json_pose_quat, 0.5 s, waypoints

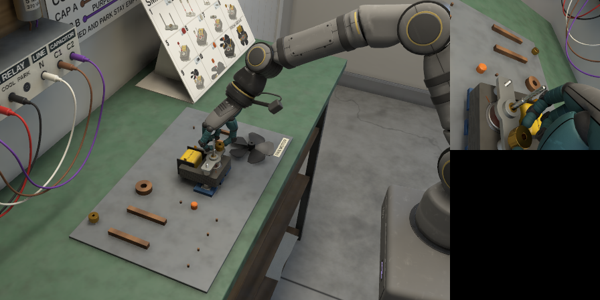R 550 -55 932, 0 0 -100, 77 64 0, 12, tips 13 22 91, 17 56 92, 5 37 59. Base. Camera 339 749 1608, 18 -75 -63, -96 -26 3
{"arm": {"position": [0.550, -0.055, 0.932], "rotation": [0.003, -0.424, -0.906, -0.001], "gripper": 0.012, "thumb": [0.013, 0.022, 0.091], "index": [0.017, 0.056, 0.092], "middle": [0.005, 0.037, 0.059]}, "base": [0.000, 0.000, 0.000]}

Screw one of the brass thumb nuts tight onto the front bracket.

{"arm": {"position": [0.551, -0.055, 0.933], "rotation": [0.002, -0.425, -0.905, -0.001], "gripper": 0.000, "thumb": [0.008, 0.032, 0.090], "index": [0.022, 0.044, 0.090], "middle": [0.005, 0.037, 0.060]}}
